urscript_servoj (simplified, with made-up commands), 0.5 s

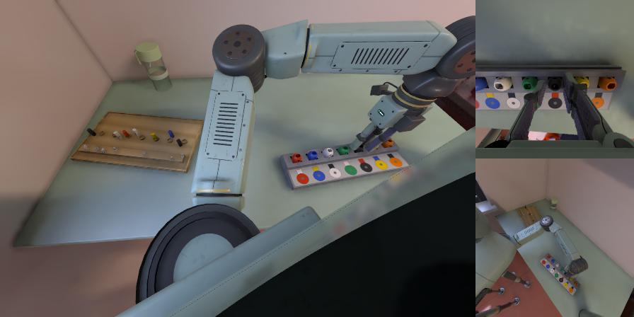R joints 27 111 81 98 68 95 -112, 310 -485 63, 0 0 -100, -28 -96 0, 32. Torso joints 602. Base. Head -27 57. Camera 218 -32 427, 48 -24 -84, -45 -89 0
servoj([0.4781, 1.9400, 1.4188, 1.7191, 1.1852, 1.6559, -1.9541])
rq_move(186)
set_torso([0.602])
set_base([0.000, 0.000, 0.0000])
set_head([-0.4687, 0.9985])

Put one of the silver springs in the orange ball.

servoj([0.3327, 1.9594, 1.3101, 1.8281, 1.1280, 1.7109, -1.8455])
set_base([0.000, 0.000, -0.0002])
